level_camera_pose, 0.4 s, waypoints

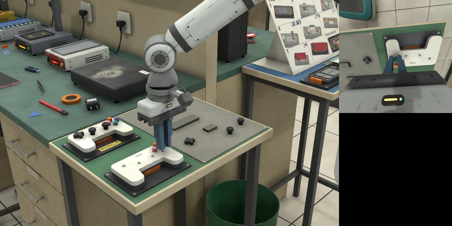R -28 516 887, 0 100 0, -74 0 -67, 12. Camera 569, -1 44 90, 100 3 0
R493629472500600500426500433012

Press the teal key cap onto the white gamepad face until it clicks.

R493630472500600500427500432007
